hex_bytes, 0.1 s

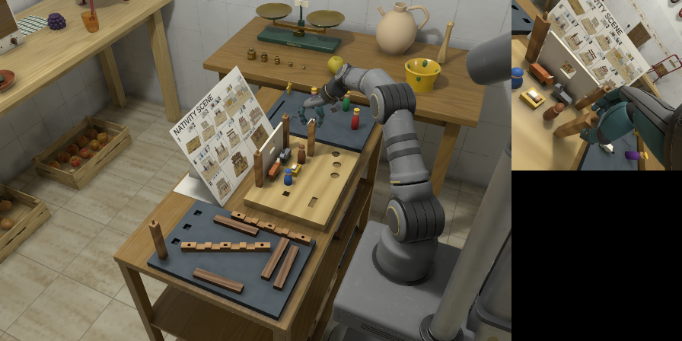R 142 878 1201, 1 100 2, -89 0 46, 36, tips 13 15 105, 18 64 106, 3 64 105. Base. Camera 1052, -3 67 74, 100 5 0

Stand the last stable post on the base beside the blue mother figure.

8158097788008008008B6800800800800800800800800800800800800
